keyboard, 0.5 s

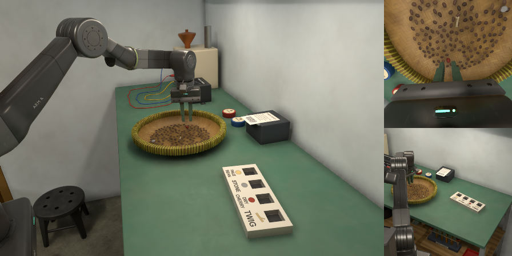R -39 418 1005, 0 100 0, -100 0 -4, 17. Camera 467, -2 42 91, 100 5 0

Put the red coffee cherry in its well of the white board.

> f23
